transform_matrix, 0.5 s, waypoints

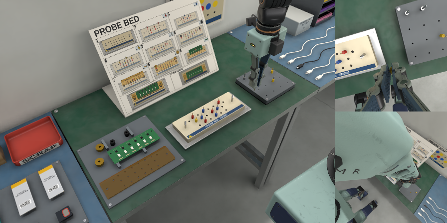R 440 -150 110, 0 -1 -100, 6 -100 1, 6. Base. Camera -8 411 690, 61 -32 -72, -51 -86 -5
matrix: 0.998 0.056 -0.001 0.440 0.056 -0.998 -0.009 -0.150 -0.001 0.009 -1.000 0.110; gripper: 0.006
base: 0.000 0.000 0.000

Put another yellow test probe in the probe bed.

matrix: 0.998 0.056 -0.001 0.444 0.056 -0.998 -0.003 -0.002 -0.002 0.003 -1.000 0.105; gripper: 0.000
